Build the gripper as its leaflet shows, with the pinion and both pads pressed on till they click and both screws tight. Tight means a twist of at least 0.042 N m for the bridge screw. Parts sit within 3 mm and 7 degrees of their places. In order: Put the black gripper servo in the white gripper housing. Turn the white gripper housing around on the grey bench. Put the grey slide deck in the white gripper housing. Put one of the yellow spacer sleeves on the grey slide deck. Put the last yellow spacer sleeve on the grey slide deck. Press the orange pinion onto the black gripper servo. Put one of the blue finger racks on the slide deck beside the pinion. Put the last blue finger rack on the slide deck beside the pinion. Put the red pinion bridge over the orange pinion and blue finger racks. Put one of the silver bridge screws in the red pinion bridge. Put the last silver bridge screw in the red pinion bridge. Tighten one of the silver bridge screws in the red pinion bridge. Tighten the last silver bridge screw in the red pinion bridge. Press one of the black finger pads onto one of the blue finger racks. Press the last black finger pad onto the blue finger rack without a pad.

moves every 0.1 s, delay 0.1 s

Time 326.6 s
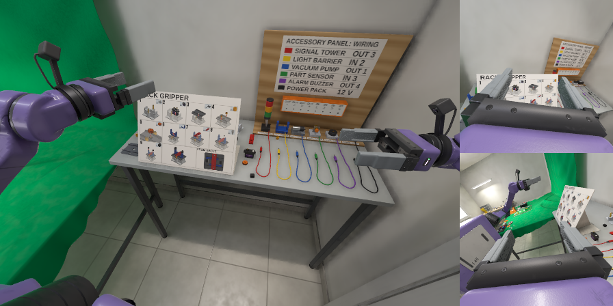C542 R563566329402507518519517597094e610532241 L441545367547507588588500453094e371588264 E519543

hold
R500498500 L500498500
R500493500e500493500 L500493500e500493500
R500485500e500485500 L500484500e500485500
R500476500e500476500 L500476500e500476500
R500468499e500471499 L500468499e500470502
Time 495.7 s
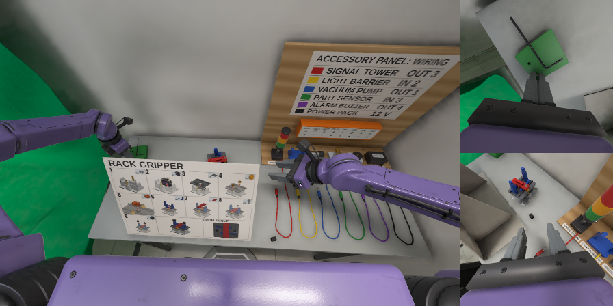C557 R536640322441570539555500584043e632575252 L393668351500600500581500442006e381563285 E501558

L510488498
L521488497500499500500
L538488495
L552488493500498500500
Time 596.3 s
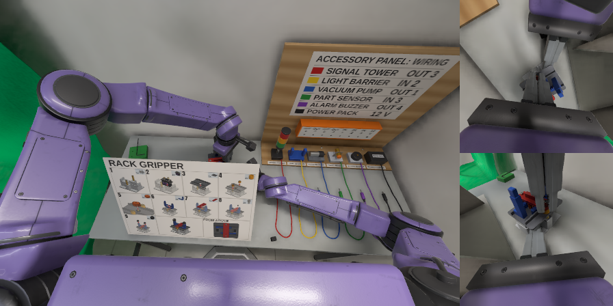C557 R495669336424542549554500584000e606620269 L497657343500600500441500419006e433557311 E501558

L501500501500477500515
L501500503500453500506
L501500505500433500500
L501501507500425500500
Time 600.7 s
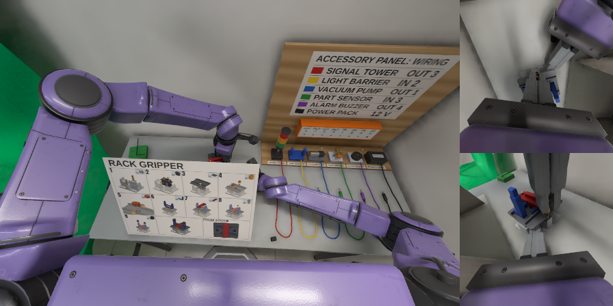C557 R495669336424542549554500584000e606619269 L497657343500600500453500412006e434556311 E501558

hold
hold
hold
hold
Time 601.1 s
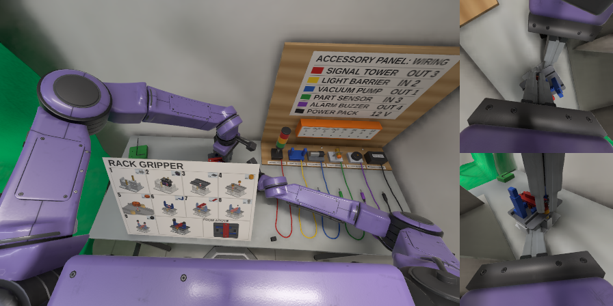C557 R495669336424542549554500584000e606619269 L496657343500600500442500419006e433557311 E501558

L501500502500477500514
L501501503500453500506
L502500505500433500500
L501500507500425500500
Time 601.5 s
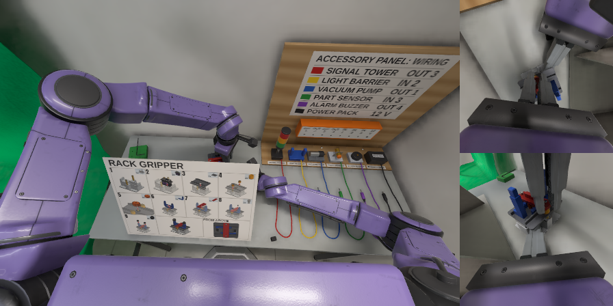C557 R495669336424542549554500584000e606619269 L497657343500600500464500407012e434557312 E501558

L500500508500422500500e503499500
L498500507500421500500e503498500
L497500506500421500500e502496499
L496500505500425500500
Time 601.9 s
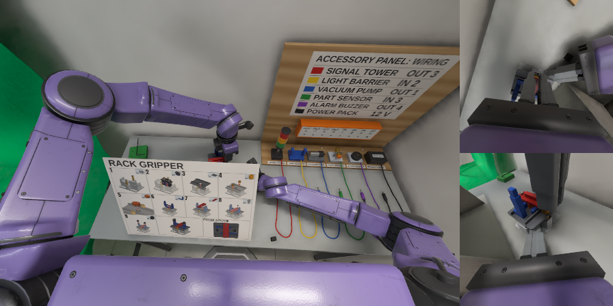C557 R495669336424542549554500584000e606620269 L497657345500600499544499410012e434557311 E501558

L496500504500444500500
L498501503500470500489
L500501501500508500500
L503501498500541500500
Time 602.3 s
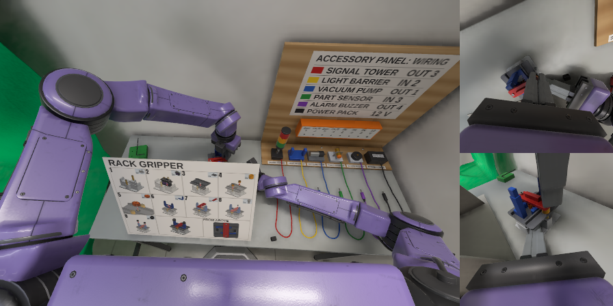C557 R495668336424542549554500584000e606619269 L496657346501600500585499447006e434556311 E501558

L503501497500563500500
L503501495500574500500
L502501495500578500500
L501501494500579500500
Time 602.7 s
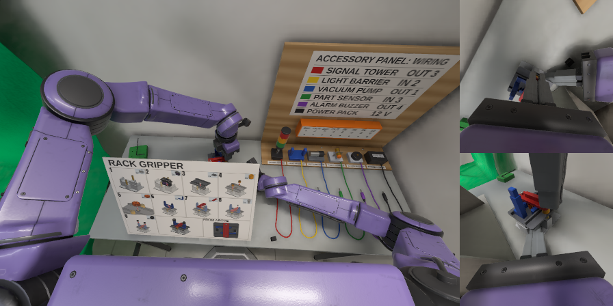C557 R495668336424542549554500584000e606619269 L497657345500600500538500408006e434557311 E501558

L500501494500579499500e498499500
L499501494500576499500
L499500496499557500500
hold
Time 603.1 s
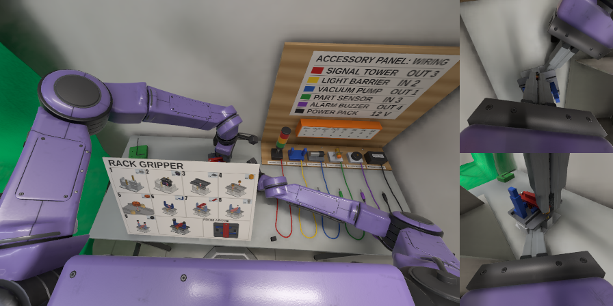C557 R495669336424542549554500584000e606619269 L497657343501600500459501409006e433557311 E501558

L499500499499515500500
hold
hold
hold
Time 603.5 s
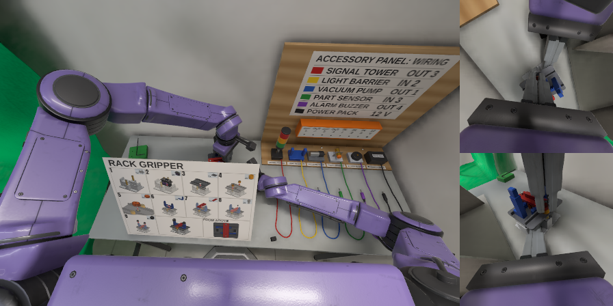C557 R495669336424542549554500584000e606619269 L496657343501600499442500419006e433557311 E501558

L500500500500500500514
L500500500500500500507
hold
hold
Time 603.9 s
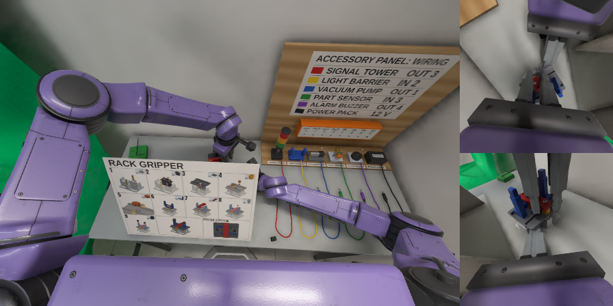C557 R495669336424542549554500584000e606619269 L496657343501600499441500419013e433557311 E501558

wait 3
L500496500
L500491500
L500486501
L500485501
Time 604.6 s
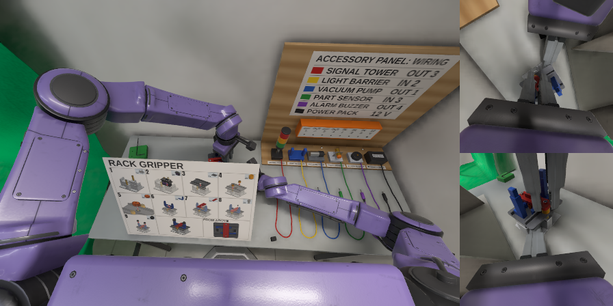C557 R495669336424542549554500584000e606619269 L496655343501600500441500419013e432555311 E501558

L500489501
hold
hold
hold
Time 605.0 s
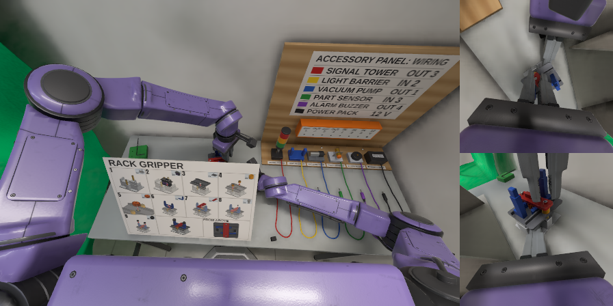C557 R495669336424542549554500584000e606619269 L496652343501600500441500419013e432554311 E501558

hold
Le505495499
Le513485496
Le521477494
Le526472491
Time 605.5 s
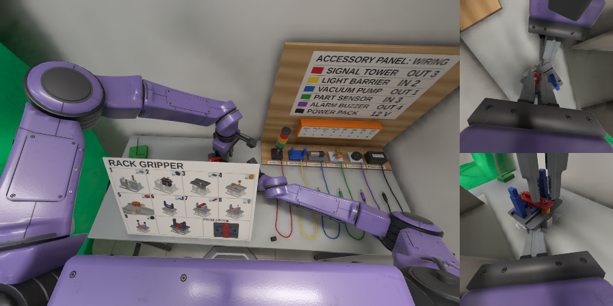C557 R495668336424542549554500584000e606619269 L497652343501600499441500419013e435551310 E501558

Le529473490
Le529476489
hold
hold
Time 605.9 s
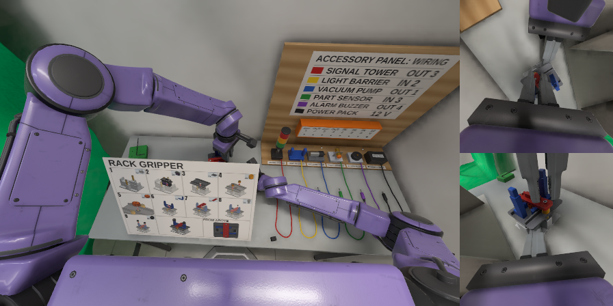C557 R495669336424542549554500584000e606619269 L497652343501600499441500419013e441545308 E501558

hold
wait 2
R501502500
R501499500
hold
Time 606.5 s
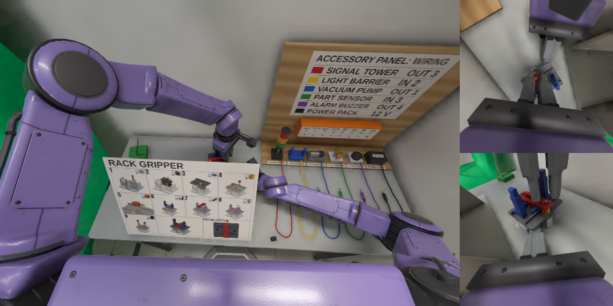C557 R495668336424542549554500584000e606619269 L496652343501600500441500419013e444542306 E501558

R501499499
R507497495
R514496490
R520495487e517493483
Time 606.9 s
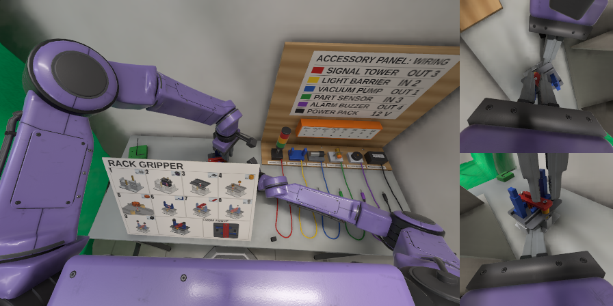C558 R496668335424543549554500584000e607619268 L497652343501600499441500419013e444542306 E501558

R522495486e518491482 L500499500
R523493492500499499500e518485491 L500494500
R523490500499498498500e519473504 L500489500
R528487507498496497500 L502490498499499499500
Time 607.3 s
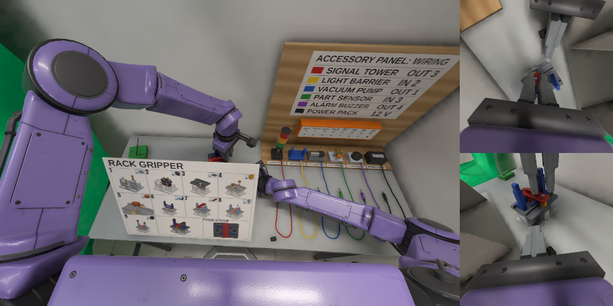C557 R502667332424543549554500584000e612616264 L496651343501600499441500419013e444542306 E501558

R534484511497495496500 L504494497498498498500
R539482511497494495500 L507500495498497497500
R541482509497493494500 L510504493497496495500
R541482506497493494500 L512507491496495494500
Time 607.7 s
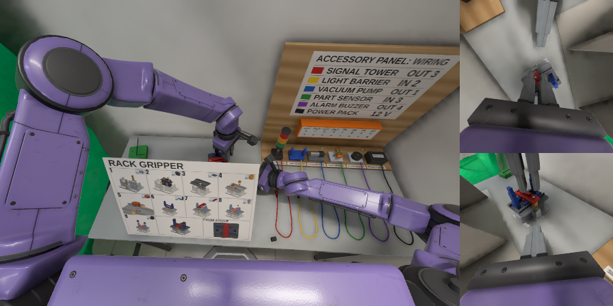C557 R511662334424547544550500587000e618602270 L497649342502600498443500418013e443541306 E501558

R541481503496493494500 L513509490495494492521
R541479496496493492500e499416516 L516512488494493491500
R543476487496492491500 L520515486494491489500e493516507
R543474476495490489500 L523517483493491487500e493518507
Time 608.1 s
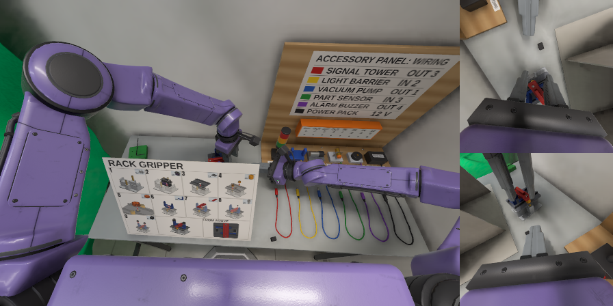C557 R524655334424554536542500591000e621571277 L502652339511599493448500414034e441546308 E501558

R540471461495489488500e486408492 L524517483493490486500e492520508
R534470450495488488500e482411485 L523517483493490487500e491521507
R526472443496489488500e482422478 L519514486495492489500
R517476444496491490500 L514511489496494491500
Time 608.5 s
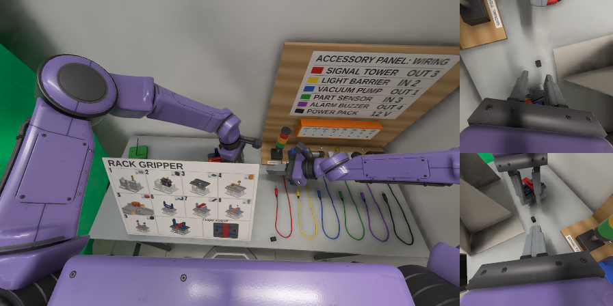C557 R535647323427563525532499595000e618546273 L509658334525596488457499410034e438552310 E501558

R510482451497493492500 L509507493498496494500
R506488463498495494500
R503493476 L503502499
R501496486
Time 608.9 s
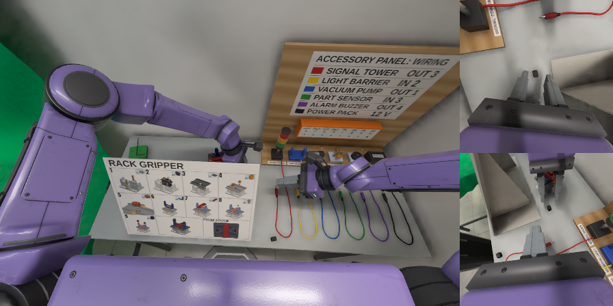C557 R539641309430569518525499597000e615534267 L512660331531594486461500408034e437554311 E501558

hold
R500499496499499499500
hold
R500500499
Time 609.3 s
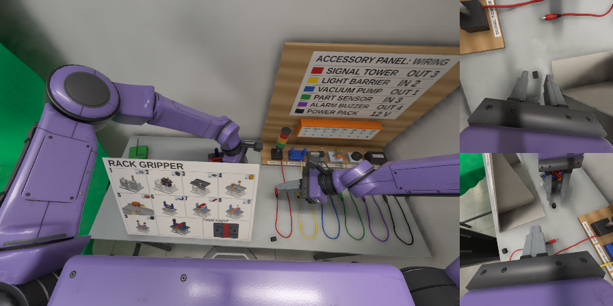C557 R539640306431570517524500597000e614533266 L512660331532594486462500408034e437554311 E501558

hold
hold
L503509498500499500500
L507519497500497500500
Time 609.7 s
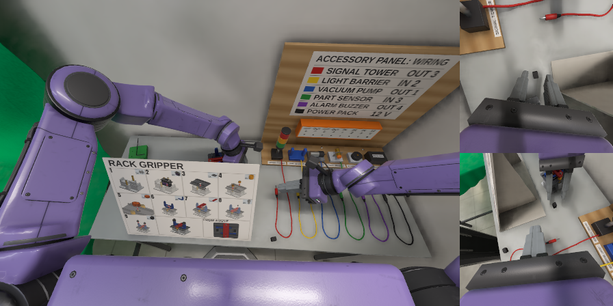C557 R539640306431571517524500597000e614532266 L512660331532594486461500408034e437554311 E501558

L509526496
L510527497500496500500
L508521497
L505514498
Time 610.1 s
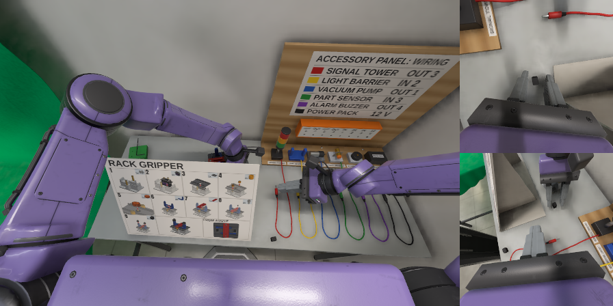C557 R539640306431571517524500597000e614532266 L515668330532594487465499406034e441560312 E501558

hold
L501503500
hold
hold
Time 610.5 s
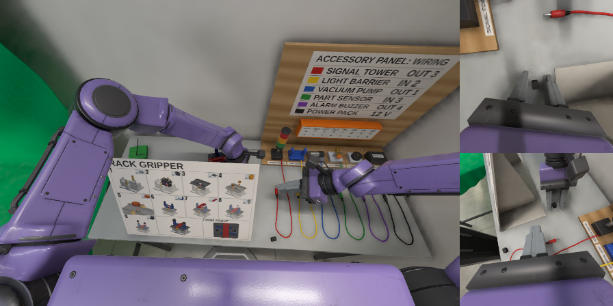C557 R539640306431571517524500597000e614532266 L516670330532594488465500406034e442561312 E501558

hold
L500500499500500500466
hold
hold
L500500500
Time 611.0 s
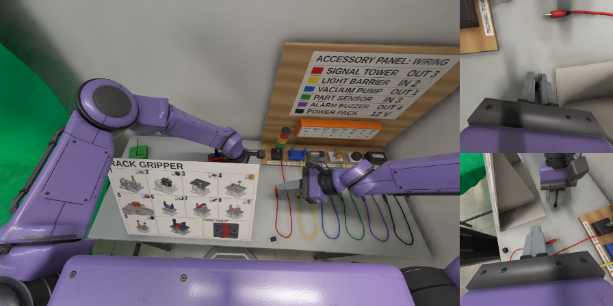C557 R539640306431571517524500597000e614532266 L516670330532594488465500406012e442561312 E501558

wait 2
L500495504500499500500
L500490509500498500500
L499482523500495500500
L498477537500491500500
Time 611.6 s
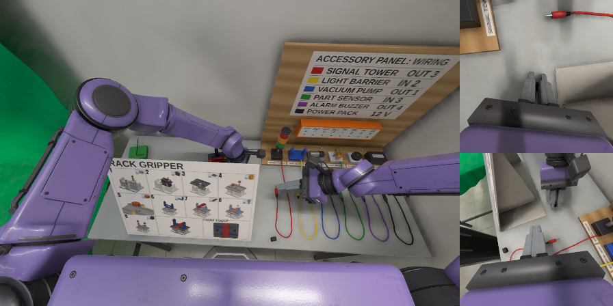C557 R539640306431571517524500597000e614532266 L516669331532594488467500406012e442560312 E501558

L494471550500487500500e495494499
L488467558500483500500e492491498
L478463556500480500500e487485497
L467460547500477500500e478477495
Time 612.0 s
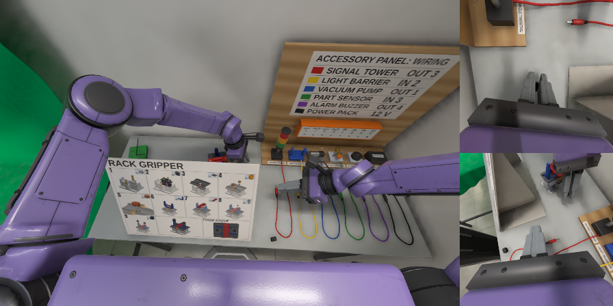C557 R539640306431571517524500597000e614532266 L514660346534594492480499402012e439558311 E501558

L454460531500476500500e467467490
L445461515500476500500e459460485
L442466498500479500500e456457480
L444472487500482500500e458460477
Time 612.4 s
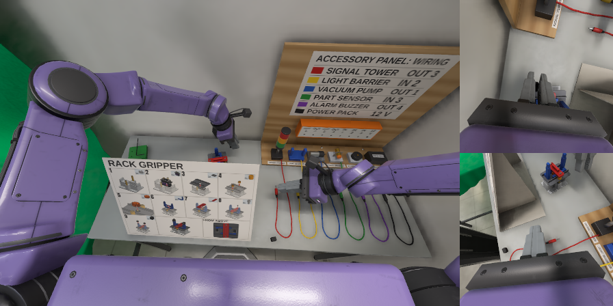C558 R539640306431571517524500597000e614532266 L503649356535594500501500400012e432551309 E501558

L454482482499486500500e465468478
L465491483499490500500e474478483
L478498487499494500500e485487489
L487502492
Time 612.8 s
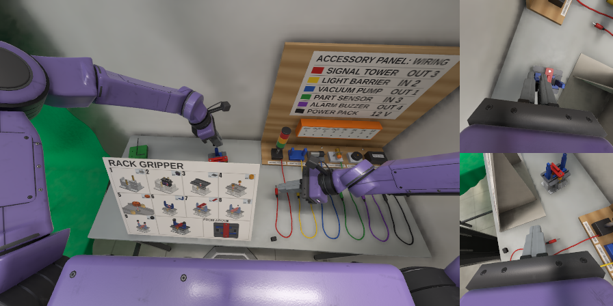C557 R539640306431571517524500597000e614532267 L487642352535594507520500402012e419539302 E501558

hold
hold
hold
hold
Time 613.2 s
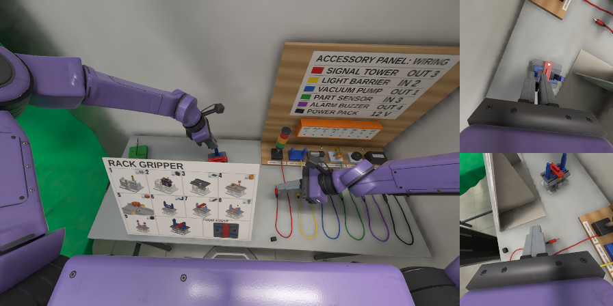C557 R539640306431571517524500597000e614532266 L484643350534594507521499402012e418538301 E501558

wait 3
L506501501500501500500
L511502502500503500500
L514504503
L513505503500503500500
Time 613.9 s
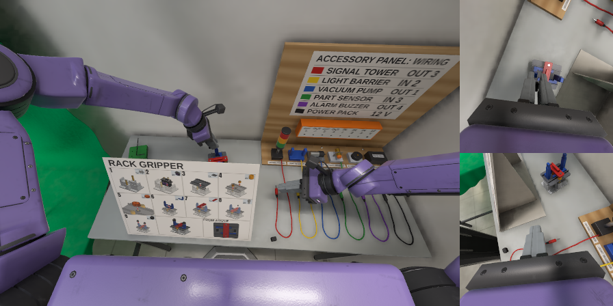C557 R539640306431571517524500597000e614532266 L486643350534594506520499402012e419539302 E501558

L510505502
L506505501
L502505500
L500505500
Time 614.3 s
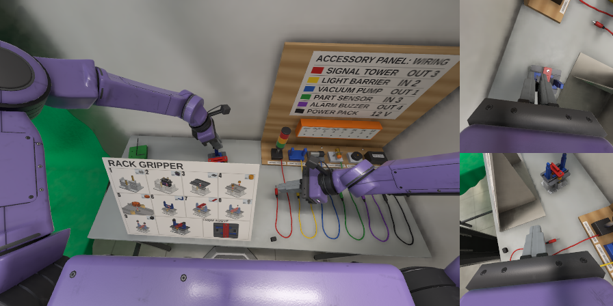C557 R539640306431571517524500597000e614532266 L489644351534594505518499402012e421541304 E501558

L500506500
L500507500
hold
hold
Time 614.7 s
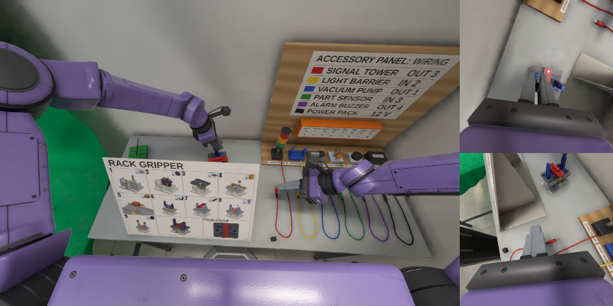C557 R539640306431571517524500597000e614532266 L489646351535594505518499402012e422542304 E501558

hold
hold
hold
L499500500
L500497500
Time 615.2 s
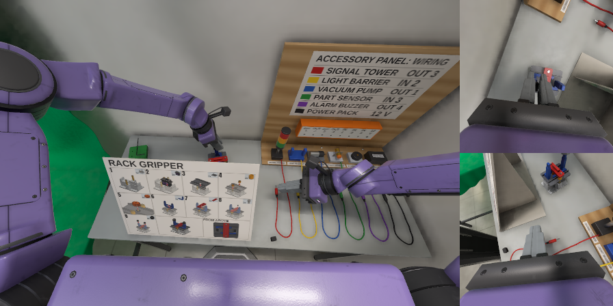C557 R539640306431571517524500597000e614532267 L489646351535594506518500402012e422542305 E501558

L501497500
L503497501
hold
L502500500
